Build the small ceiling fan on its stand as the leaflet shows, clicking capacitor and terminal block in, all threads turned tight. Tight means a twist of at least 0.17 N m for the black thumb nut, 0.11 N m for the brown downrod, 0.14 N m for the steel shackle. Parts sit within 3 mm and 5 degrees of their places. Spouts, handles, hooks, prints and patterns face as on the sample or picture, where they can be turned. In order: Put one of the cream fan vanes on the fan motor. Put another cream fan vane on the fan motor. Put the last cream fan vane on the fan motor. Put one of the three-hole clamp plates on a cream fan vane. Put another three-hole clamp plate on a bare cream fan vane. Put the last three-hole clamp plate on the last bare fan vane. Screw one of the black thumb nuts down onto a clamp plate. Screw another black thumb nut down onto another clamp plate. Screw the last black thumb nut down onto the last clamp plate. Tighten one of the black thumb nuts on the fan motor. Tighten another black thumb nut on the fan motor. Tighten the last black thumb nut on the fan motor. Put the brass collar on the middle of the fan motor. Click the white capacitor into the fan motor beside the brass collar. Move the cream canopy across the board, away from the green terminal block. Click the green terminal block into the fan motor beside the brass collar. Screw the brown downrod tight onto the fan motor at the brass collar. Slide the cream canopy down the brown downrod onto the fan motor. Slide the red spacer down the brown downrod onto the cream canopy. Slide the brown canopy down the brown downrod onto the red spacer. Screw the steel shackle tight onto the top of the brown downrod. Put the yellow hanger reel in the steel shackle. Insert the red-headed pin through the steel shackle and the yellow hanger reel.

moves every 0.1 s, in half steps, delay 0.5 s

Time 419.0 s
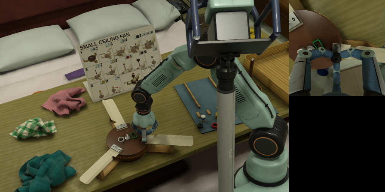C540 R482795534497600501586503449020t500481632i515508631m484508631e542673513

R500506500
R500504500
hold
hold
R500502500501546498500t500506496i493495496m507494496
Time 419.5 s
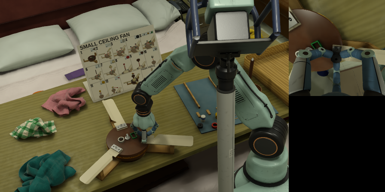C540 R482797534497600501586503449020t500481632i515508631m484508631e541674514

R500502500499594497500
R498502499498612499500
R498502499498612499500i494495497m506495497
R498502499498612499500
R498502499498612499500
R497502501498614499500t500506497m506495496
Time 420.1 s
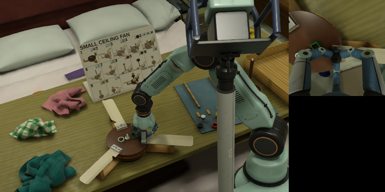C540 R482798534498600502572503431020t500481631i515508631m484508631e540675514

R497502501500612500500
R497502501500612500500
R499502502500612500500
R499502502500614500500
R499502502500612500500
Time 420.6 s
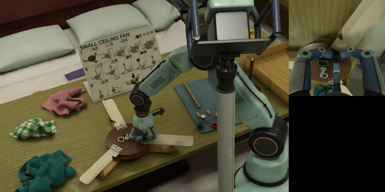C540 R481798533500600500476500403020t500481631i516508632m484508631e540675514

R499502504502612501500
R500502504502612501500
R501502503500612500500
R501502503500612500500
R501502503500614500500i493496496m504494497
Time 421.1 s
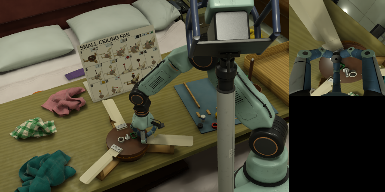C540 R481798534500600500404500472020t500481631i516508632m485508631e539675514

R501502503500612500500
R501502503500612500500
R504502501502612501500
R504502501502612501500
R502502501500612500500
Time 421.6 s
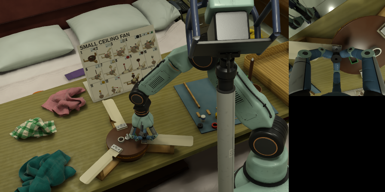C540 R481798534500600500428500569020t500481631i516507632m485508631e539675514

R502502501500612500500
R502502501500610500500
R503502499500610500500
R503502499500612500500
R503502499501612498500
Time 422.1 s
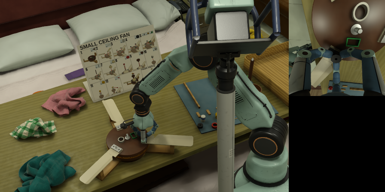C540 R481798534500600500525500597021t500480631i516507632m484507631e540675514

R501502498501604498500
R501502498500566500500
R500502500500524500500
hold
hold
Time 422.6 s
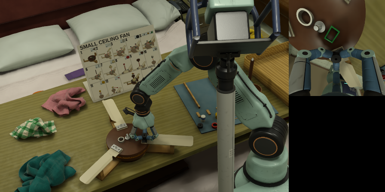C540 R482798534500600500596500528021t500480631i515508632m484507631e540675514

R500502500500496500500t500504498i496497498m504496498
R500502500500492500500t500501499i498499499m502499499
R500502500500492500500t500499500i501500500m499500500
R500502500500484500500t500497500i503501500m497502500
R498500499500448500500t500495500i504502500m496502500
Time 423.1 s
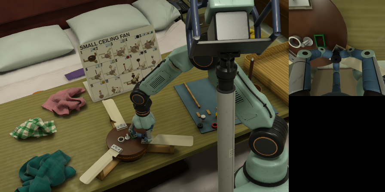C540 R482798534500600500599500487021t500481631i515508632m484507631e540675514

R497496501500408500500t500496500
R497494501500390500500t500499500i503502500m497502500
R498496499500388500500t500500501i502502500m498502500
R500500500500388500500i502502501m499502501
R500500500499390502500m500502501
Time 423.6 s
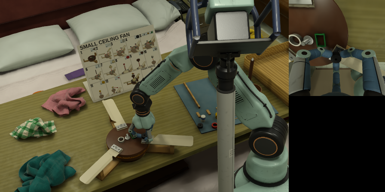C540 R482798534500600500600500499025t500478631i517509632m482508632e540675514

R500500500497388501500
R500500500498388499500m500501500
R500500500500388500500
R500500500500388500500
R500500500500388500500
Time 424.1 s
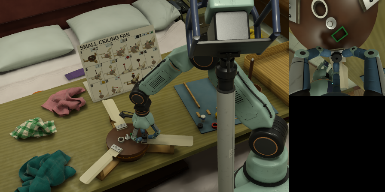C540 R481797534500600500554500584033t500475632i521512632m478511632e540675514

R500500500500390500500
R500500500500388500500
R500500500498388499500
R500500500498388499500
R499500502500386500500
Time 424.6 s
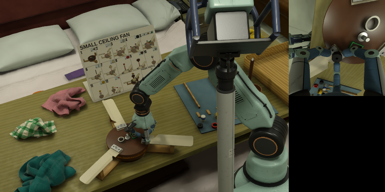C540 R481797534500600500454500589033t500475632i521512633m479512632e540675514

R500500500500388500500
R500500500500390500500
R500500500500390500500
R500500500500390500500
R500500500500388500500
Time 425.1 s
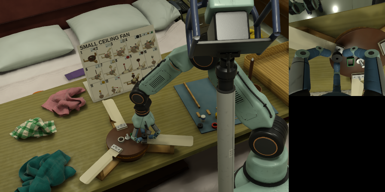C540 R481797534500600500400500504033t500475632i521512633m479512632e540675514

R500500500500388500500
R500500500500388500500
R500500500498388499500
R500500500498386499500
R500500500500388500500
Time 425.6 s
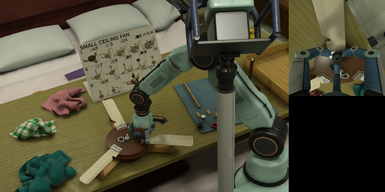C540 R481797534500600500446500416033t500475632i521512633m479512632e540675514

R500500500500390500500
R500500500500398500500
R500500500500436500500
R500500500500476500500
hold
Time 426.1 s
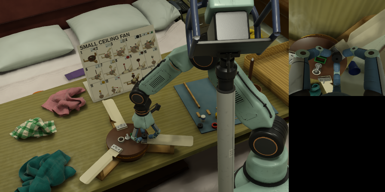C540 R481797534500600500547500412033t500475632i521512633m479512632e540675514

hold
R500500500500504500500t500505500i495498500m504498500
R500500500500506500500
R500500500500508500500i495498500m504498500
R500500500500514500500t500503500i496497500m504498500
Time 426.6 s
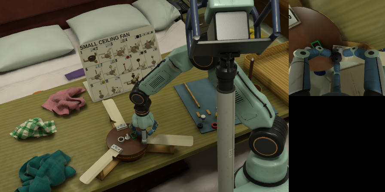C540 R481797534500600500589500454033t500475632i521512633m479512632e540675514

R500500500500550500500t500498500i496497500m504498500
R500500500500590500500i498499500m499500500
R500502500500608500500t500501499i496499498m503498498
R500502500502612501500t500505497i493497495m506496495
R498500499502612501500t500507496i491495493m509494494
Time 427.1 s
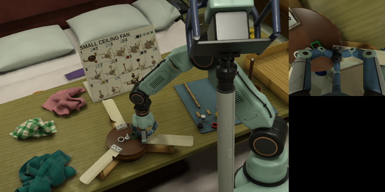C540 R481797534500600500586500450025t500480633i517510633m482511633e540675514

R497500501500612500500
R499500502500612500500t500504498i491497495
R499498502500612500500
R499498502500612500500
R499500502500612500500t500504498
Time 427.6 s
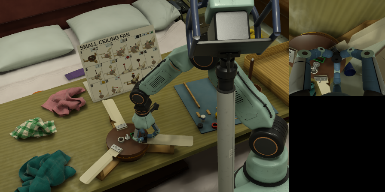C540 R482797534500600500518500402021t500481631i515508632m484510632e540675514

R499500502500612500500
R499498502500612500500
R501498503500612500500
R501500503500612500500
R501500503500612500500
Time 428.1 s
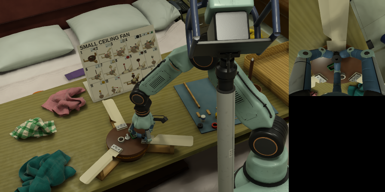C540 R481797534500600500423500436020t500482631i515507632m484510632e540675514

R501500503500612500500
R501500503500614500500
R501500503500612500500
R503500503501612498500
R504500501501612498500
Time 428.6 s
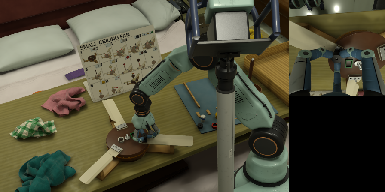C540 R481797534500600500406500534020t500481631i515507632m484510632e540675514

R502500501500612500500
R502500501502612501500
R502500501502614501500i490498495
R503500499500610500500
R503500499500610500500
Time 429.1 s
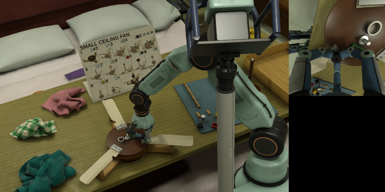C540 R481797534500600500484500599020t500481631i516507632m485510632e540675514

R503500499500612500500
R501500498500614500500
R501500498501604498500
R500500500501564498500
R500500500500524500500
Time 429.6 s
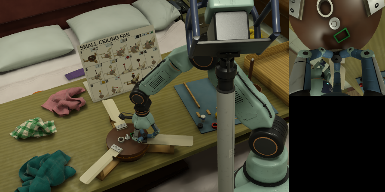C540 R481798534500600500577500564020t500481631i515507632m484510632e540675514

hold
hold
R499500497501496498500t500502499i495499498m504497498
R501500498500494500500t500501500i499500500m501500500
R500500500500494500500t500498500i502501500m498501500
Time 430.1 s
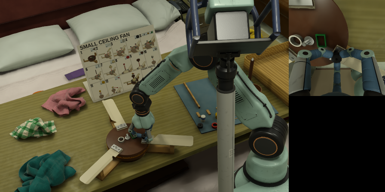C540 R481798534500600500599500487020t500481631i515507632m484510632e540675514

R500500500500486500500t500496500i503502500m497502500
R499500497500448500500t500495500i504502500m496502500
R500500500500410500500t500496500i503502500m497502500
R500500500500394500500t500498500i504503500
R500500500500388500500t500499501
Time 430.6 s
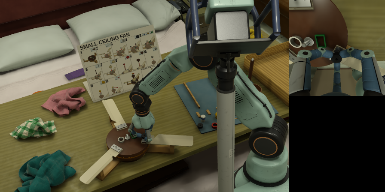C540 R481797534500600500599500489022t500481632i516508632m483510632e540675514

R500500500500386500500m499500500
R500500500498388499500
R500500500498388499500i500501500
R500500500499390502500
R500500500499388502500
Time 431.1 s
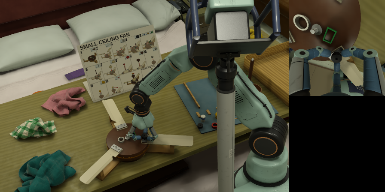C540 R481798534500600500584500554032t500475632i520511632m479513632e540675514

R500500500500388500500
R500500500501386498500
R500500500498386499500
R500500500498390499500
R500500500500390500500
